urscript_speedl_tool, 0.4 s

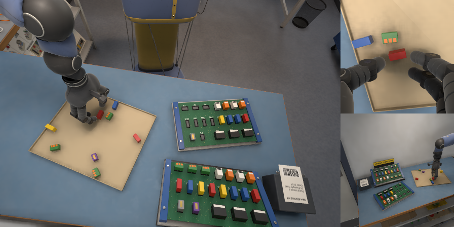R -224 600 294, 0 100 0, -53 0 -85, 39, tips 0 -31 177, 15 30 178, -15 30 178. Camera 657, 8 90 43, 100 -9 0

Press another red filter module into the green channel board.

speedl(in_tool([0.001, 0.001, 0.049, 0.00, 0.00, 0.00]), a=5)
rq_move(199)
set_thumb([0.000, 0.006, 0.000])
set_index([0.000, -0.006, 0.000])
set_middle([0.000, -0.005, 0.001])
